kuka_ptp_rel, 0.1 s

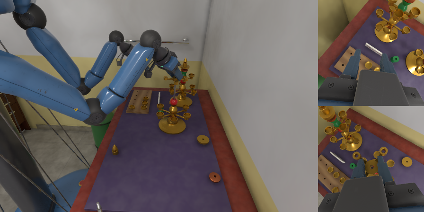R joints -17 37 103 8 -99 -8, 669 3 296, 58 33 -74, 50 -87 0, 31. L joints 8 15 130 -1 -103 1, 569 287 242, 66 11 -74, 16 -99 0, 46. Torso joints 645. Base. Camera 430 -691 596, 19 82 -54, 98 -21 2

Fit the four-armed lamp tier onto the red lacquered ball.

R: PTP_REL {A1 -0.03, A2 -0.55, A3 0.02, A4 -0.03, A5 0.52, A6 -0.06}
R: GRIP(0.3)
